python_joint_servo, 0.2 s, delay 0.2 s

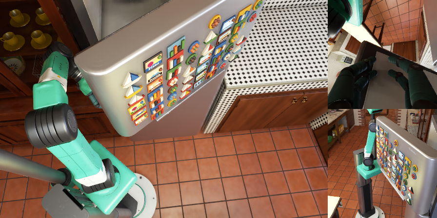R joints -55 5 106 -35 106 31, 305 106 1365, 13 -76 -63, 92 33 -20, 26, tips 18 -21 146, 18 21 147, -18 21 147, -18 -21 146. Torso joints 926. Camera 125 -284 2117, 33 27 -90, 63 -78 0
arm.servo_j([-0.953, 0.087, 1.856, -0.609, 1.849, 0.549])
arm.gripper.move(0.026)
arm.move_thumb(0.018, -0.021, 0.146)
arm.move_index(0.018, 0.021, 0.147)
arm.move_middle(-0.018, 0.021, 0.147)
arm.move_ring(-0.018, -0.021, 0.146)
torso.move(0.926)

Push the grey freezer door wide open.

arm.servo_j([-0.769, -0.079, 2.074, -0.665, 1.810, 0.486])
